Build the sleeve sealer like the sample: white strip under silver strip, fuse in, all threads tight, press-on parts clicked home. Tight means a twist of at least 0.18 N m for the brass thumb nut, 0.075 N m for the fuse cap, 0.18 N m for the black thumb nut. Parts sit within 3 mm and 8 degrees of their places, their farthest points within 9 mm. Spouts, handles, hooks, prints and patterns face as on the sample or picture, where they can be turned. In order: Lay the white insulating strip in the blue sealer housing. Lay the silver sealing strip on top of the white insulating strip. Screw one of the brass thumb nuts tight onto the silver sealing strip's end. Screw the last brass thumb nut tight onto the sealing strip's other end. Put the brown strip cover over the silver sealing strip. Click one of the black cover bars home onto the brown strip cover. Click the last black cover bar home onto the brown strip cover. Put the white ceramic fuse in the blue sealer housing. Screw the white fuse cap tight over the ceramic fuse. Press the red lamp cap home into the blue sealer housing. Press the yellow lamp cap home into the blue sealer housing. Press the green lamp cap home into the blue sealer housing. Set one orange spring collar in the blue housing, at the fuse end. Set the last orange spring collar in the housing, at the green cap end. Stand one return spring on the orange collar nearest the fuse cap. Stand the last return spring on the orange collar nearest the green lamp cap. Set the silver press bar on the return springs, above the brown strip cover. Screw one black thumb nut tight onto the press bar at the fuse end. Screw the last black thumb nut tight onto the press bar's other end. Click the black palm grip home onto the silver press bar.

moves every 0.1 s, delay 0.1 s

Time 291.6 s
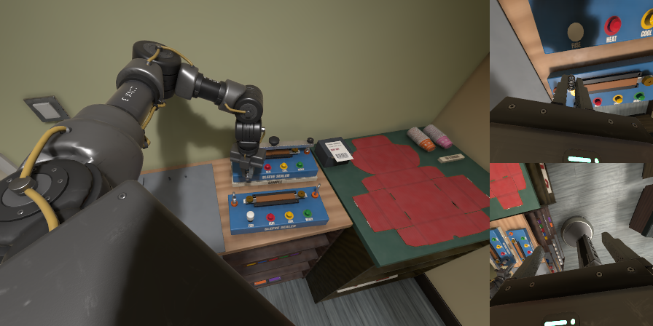C549 R605560245500600500523500403110e619486183 L507654369499600499594500467015e453557370 E540549

L557489491500514499500
L556489491500514499500
L556488491501514500500
L556488492501514500500
L556489492500514500500
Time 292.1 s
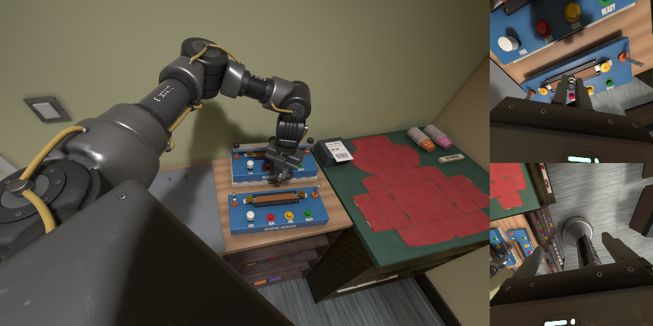C549 R605560245500600500523500403110e619486183 L535648365500600500583500445015e480554366 E540549

L556489492500513500500
L555489492500513500500e554492475
L552492492500513499500e550492473
L544497493501511499500
L527508496501506499500
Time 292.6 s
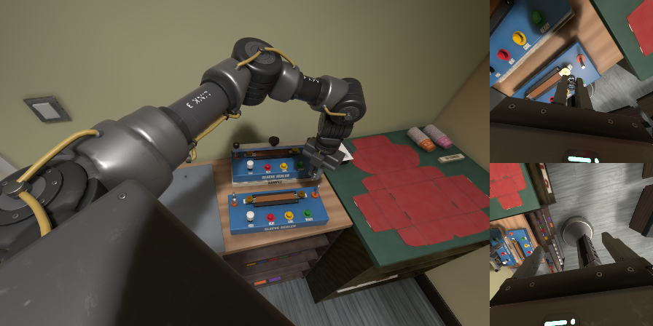C549 R605560245500600500523500403110e619486184 L561644361500600500569500428015e506551353 E540549

L511516499
L501514501500501500500
L498506501
hold
hold
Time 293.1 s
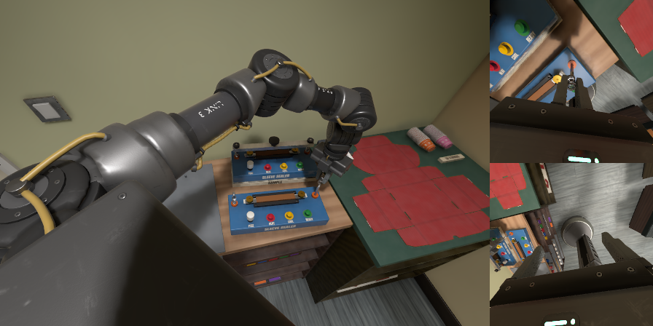C549 R605560245500600500523500403110e620486183 L564649360500600500567500426015e509555350 E540549

hold
hold
hold
L500501501
L501502501
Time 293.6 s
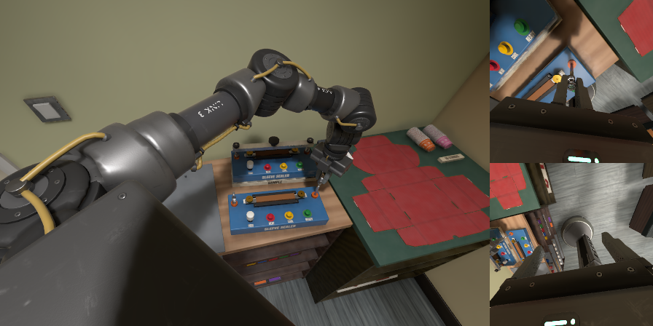C549 R605560245500600500523500403110e619486183 L564649360500600500567500426015e509555350 E540549

L502503500
L502503499
L501504499
L500504500
L499505501
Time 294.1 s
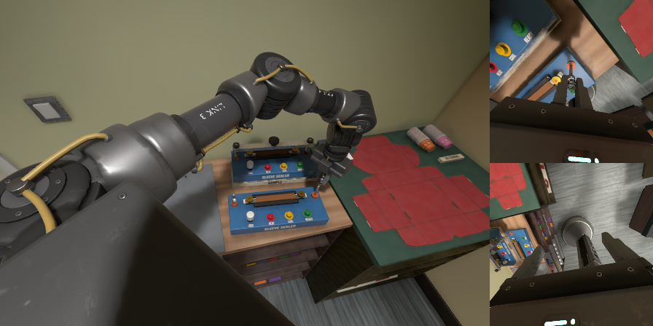C549 R605560245500600500523500403110e619486183 L565651361500600500567500426015e510556350 E540549

L499505500
L500505500
L500505500
L500505500
L500505499
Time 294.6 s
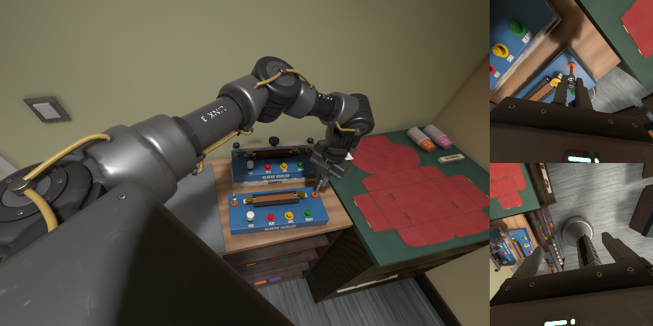C549 R605560245500600500523500403110e619486183 L565653361500600500567500426015e511558349 E540549

L500505500
L500505500
hold
L500501500
hold
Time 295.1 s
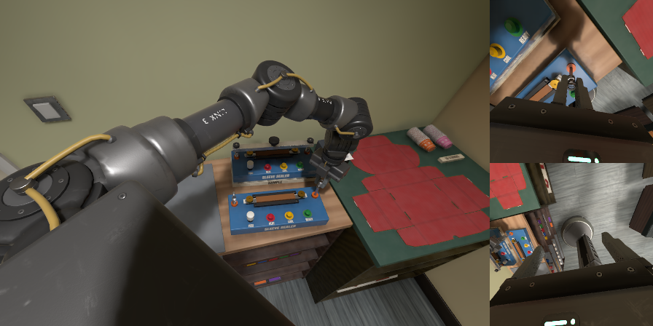C549 R605560245500600500523500403110e619486183 L565655361500600500567500426015e511559349 E540549

hold
L500503500
L500509500
L500513500
L499515500
L500515500
L500515500
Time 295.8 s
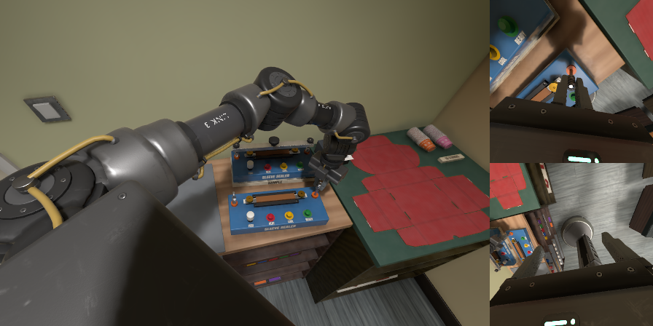C549 R605560245500600500523500403110e619486183 L565661361500600500567500426015e512564347 E540549

L500515500
L500515500
L500512500
hold
hold
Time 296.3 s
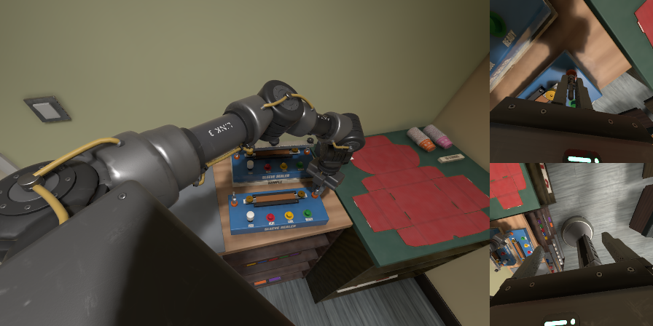C549 R605560245500600500523500403110e619486183 L565667361500600500567500426015e513568345 E540549

hold
L499500500500500500510
L499500500500500500509
hold
hold
L500497500
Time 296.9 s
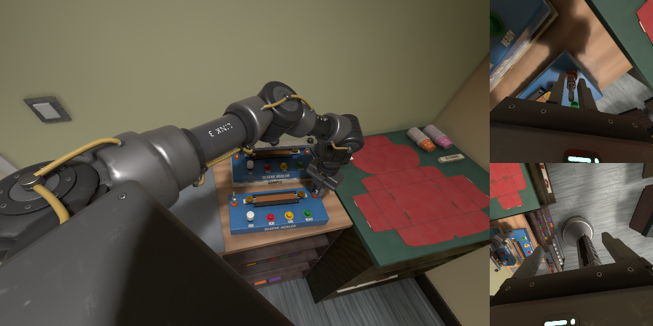C549 R605560245500600500523500403110e619486183 L565667361500600500567500426025e513568345 E540549

L500484500
L499469501
L494459504
L485459508
L468472514500502500500
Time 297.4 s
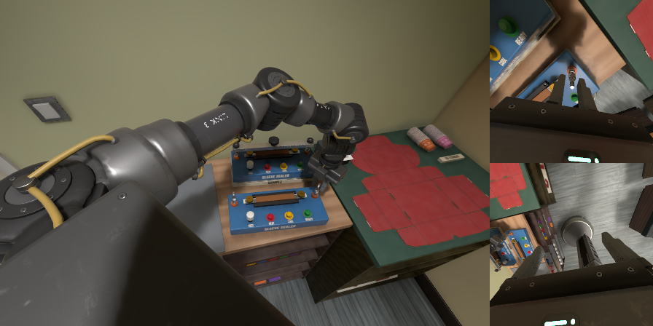C549 R605560245500600500523500403110e619486183 L563655362500600501567500426024e508558351 E540549

L453488517499504500519
L445500517499504501500
L443503516499504500500
L443504512500504500500
L443504510500505500500
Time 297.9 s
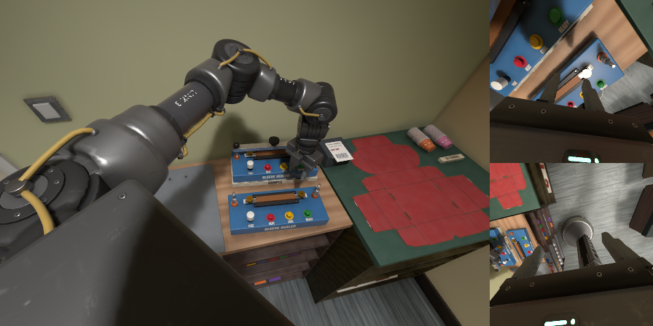C549 R605560245500600500523500403110e620486183 L539651369500600500562500422043e482554365 E540549

Re500500501 L443503507500505500500e449494514
L442504505500505501500
L442504503500504501500
L442505501499504500500
L443505498499505500500
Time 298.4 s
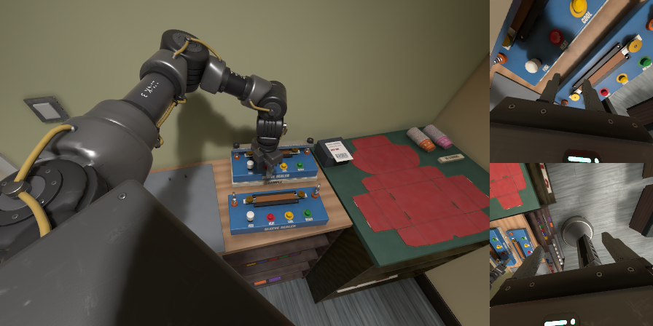C549 R605560245500600500523500403110e620486183 L510653373500600501556501417043e455552370 E540549

L442506495500505500500
L443506491500505500500
L443506488500505500500
L444507485500505501500
L445507483500505501500e450500487
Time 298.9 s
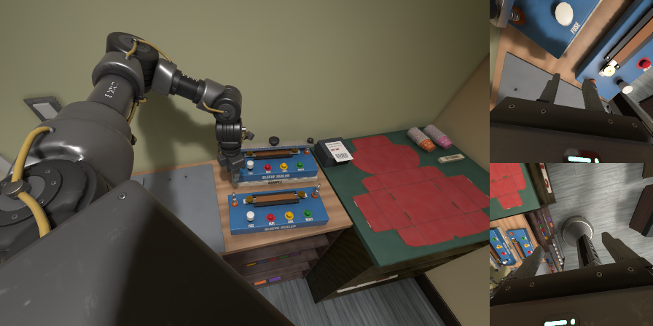C549 R605560245500600500523500403110e620486183 L481656369500600500548500412043e428553367 E540549

L446507479499505500500e446504482
L448507476499505500500e446509478
L448507472500505500500
L451506470500505500500
L452507467500505500500
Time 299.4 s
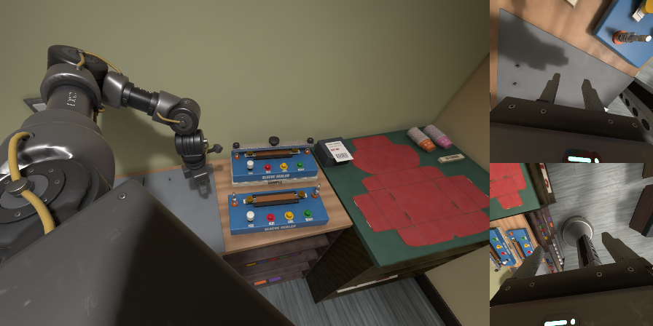C549 R605560245500600500523500403110e620486183 L455659357500600500540500408043e401557356 E540549

L455507465500505500500
L457507463500505500500
L457507460500505500500
L459507459500505500500
L460507457499505500500
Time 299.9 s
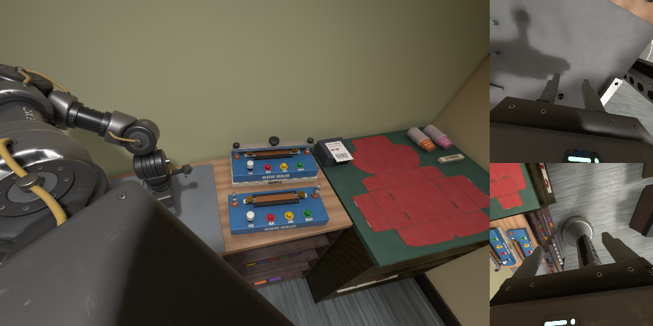C549 R605560245500600500523500403110e620486183 L432663339500600500532500405043e380557338 E540549

L464507456500504500500e474487469
L465507454500504500500e481481475
L467506453500504500500e486480480
L469507453500504500500e491483486
L474508456500504500500e499491498
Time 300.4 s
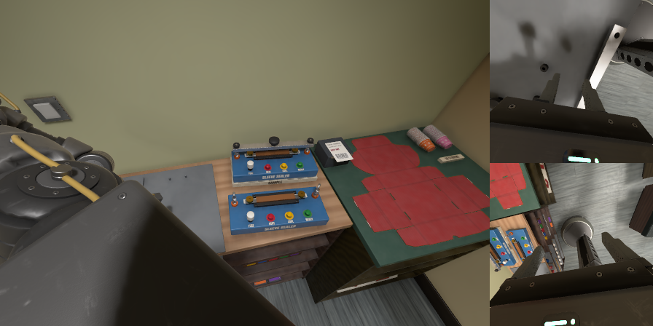C549 R605560245500600500523500403110e620486183 L414667316500600500525500403043e371549326 E540549

L480509461500503500500e505501509
L488513475e510513515
L494516488e511519517
L499513496
hold
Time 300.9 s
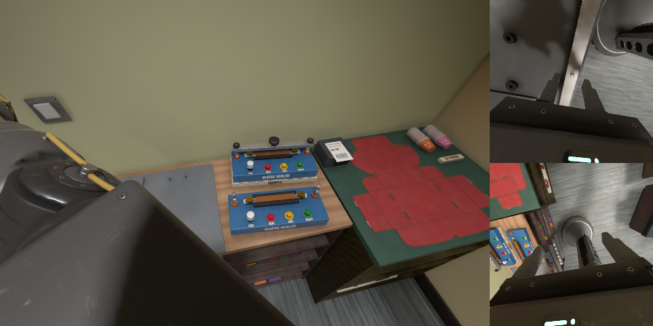C549 R605560245500600500523500403110e620486183 L407673302500600500521500402043e375554332 E540549

hold
hold
L501502500
L501505500
L501511500
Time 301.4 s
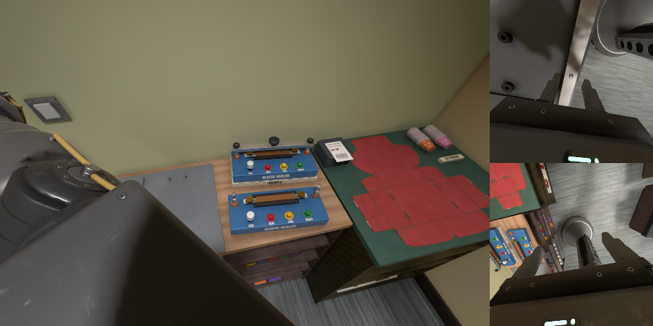C548 R605560245500600500523500403110e620486184 L407674302500600500521500402043e376555333 E540549

L500515500
L500518500
L500518500e508518506
L501512500e504512503
L500506499e501506500
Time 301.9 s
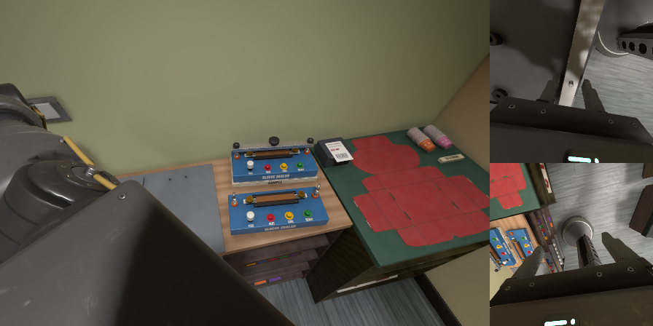C549 R605560245500600500523500403110e620486183 L407682301500600500521500402043e379564336 E540549

hold
hold
hold
L500500500500501500478
hold
L500500500500500500500
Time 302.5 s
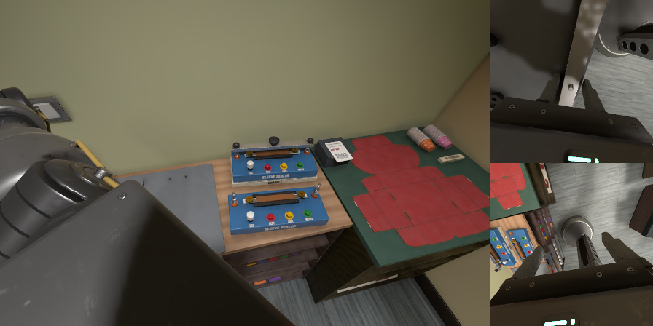C549 R605560245500600500523500403110e620486183 L407683302500600500521500402043e379564336 E540549

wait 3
L500500499500500500492
hold
hold
L501485503
L503471510
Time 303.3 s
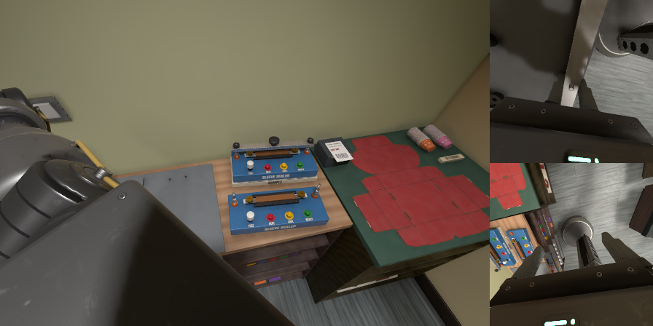C549 R605560245500600500523500403110e620486183 L407682302500600500521500402026e379562336 E540549

L509465524
L518468537
L524471546500501500500
L526473548
L529475547500501500500
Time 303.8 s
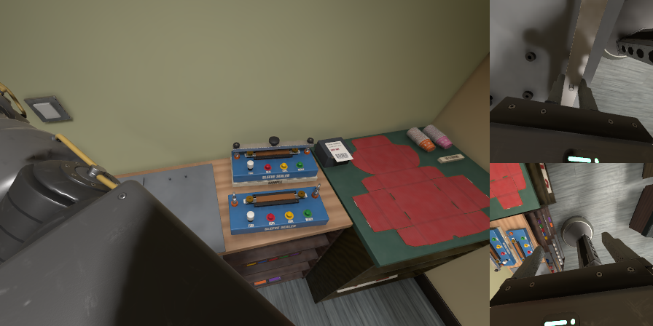C548 R605560245500600500523500403110e620486184 L415667317500600500520500402026e375548332 E540549

L530475545500501500500
L533475542
L534474540501502501500
L538475538
L540477537
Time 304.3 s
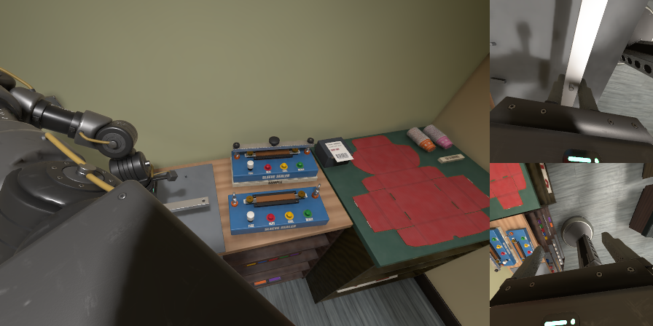C549 R605560245500600500523500403110e620486183 L431654339500600500518500402026e381553338 E540549

L544483536500501500500
L547489534500502500500
L551495529e542523533
L553497525e547514533
L555497521500502500500e551506532
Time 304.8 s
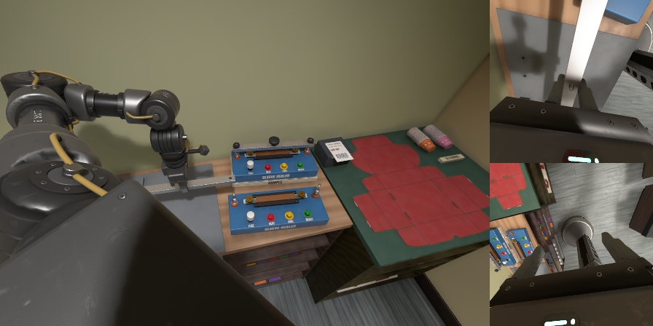C549 R605560245500600500523500403110e620486183 L454649355499600500517500401026e400565354 E540549

L557497517e554499530
L558497513e558492528
L559497509501501499500e559487524
L558497505501502499500e560481520
L559496501e564478516
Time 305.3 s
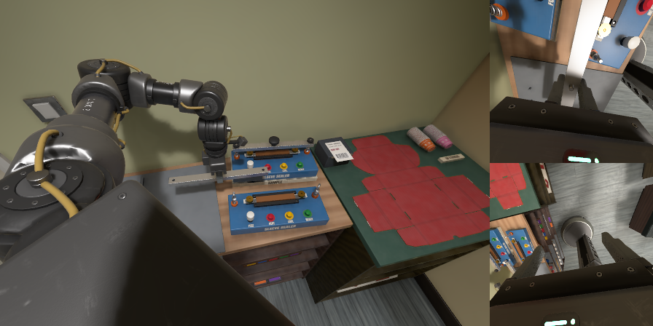C549 R605560245500600500523500403110e620486183 L483648363500600500514500401026e429560367 E540549

L558496497500501500500e566477512
L559496494500501500500e564483506
L558496492500502500500e560491501
L558497489e558496497
L551501486
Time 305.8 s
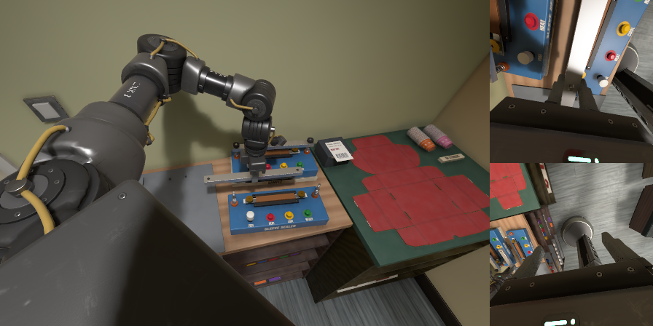C549 R605560245500600500523500403110e620486183 L512647361499600500512500401026e461554370 E540549

L543503485500501499500
L526511490
L510516495
L500513499
hold
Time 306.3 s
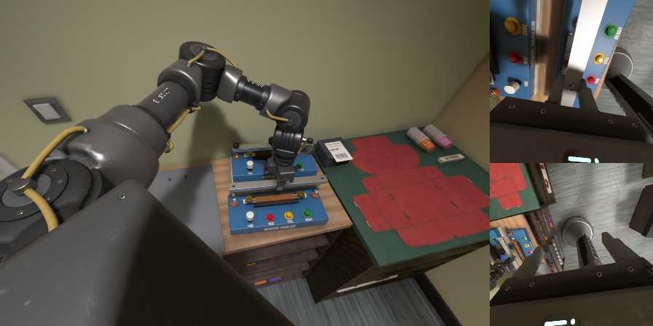C549 R605560245500600500523500403110e619486184 L527652356500600499511500401026e473558367 E540549

hold
hold
hold
hold
hold
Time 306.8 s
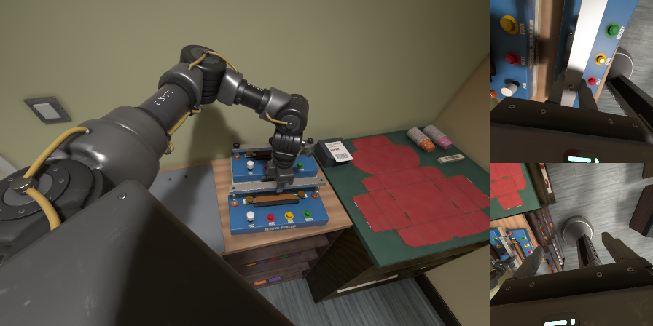C549 R605560245500600500523500403110e620486183 L527653356500600500511500401026e473558367 E540549

L499501499
L499503498
L500504498
L500504499
L500504499
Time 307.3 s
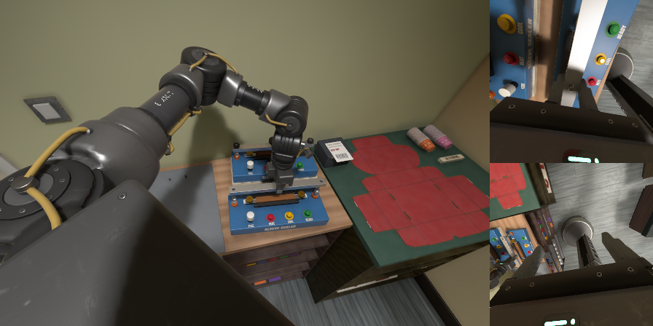C549 R605560245500600500523500403110e620486183 L527655356500600500511500401026e474560367 E540549

L500504500
L500504500
L499504500
L499504499
L500504499
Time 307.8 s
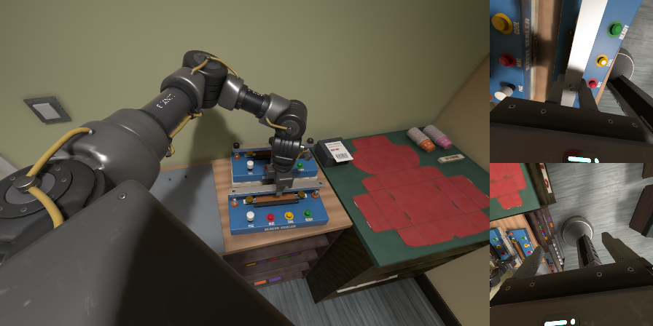C549 R605560245500600500523500403110e620486183 L527658356500600500511500401026e474562367 E540549

L500504500
L500503500
L499502500500499501500
hold
hold
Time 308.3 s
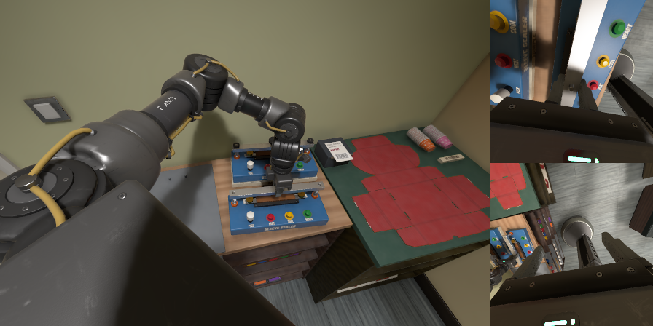C549 R605560245500600500523500403110e620486183 L527660356500600500511500401026e474563367 E540549

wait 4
L500498499
hold
hold
hold
L500501500
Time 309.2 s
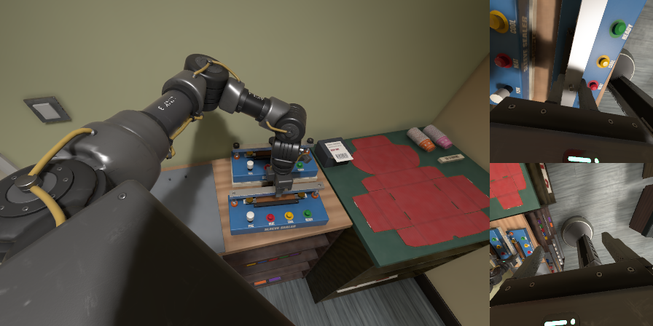C549 R605560245500600500523500403110e620486183 L527660356500600500511500401026e474563367 E540549

L500506500
L499508499
L499505499
hold
hold
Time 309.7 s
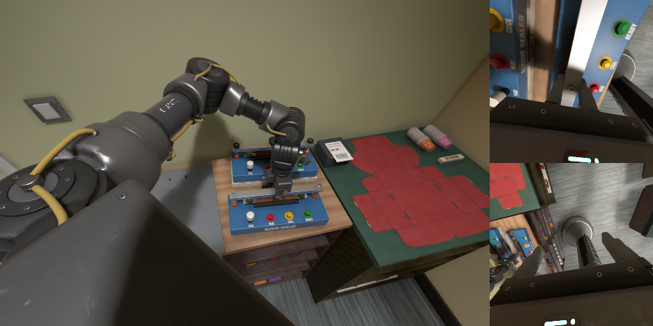C549 R605560245500600500523500403110e620486183 L527662356500600500512500401026e474565366 E540549

hold
L500500499500500500510
L500500500500500500509
hold
hold
hold
